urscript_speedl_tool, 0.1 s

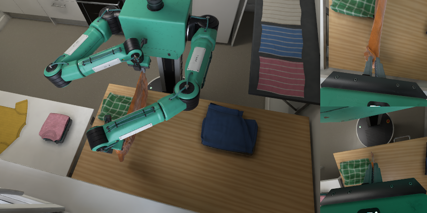R -179 898 656, 4 99 14, 97 -1 -23, 3. L -280 896 248, 5 99 16, 97 -1 -24, 8. Base. Camera 1984, -9 90 43, 100 9 0

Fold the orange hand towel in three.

speedl(in_tool([-0.013, 0.069, 0.083, 0.00, 0.00, 0.00]), a=5) # right
rq_move(255) # right
speedl(in_tool([-0.017, 0.070, 0.086, 0.00, 0.00, 0.00]), a=5) # left
rq_move(234) # left
set_base([0.000, 0.000, 0.00])
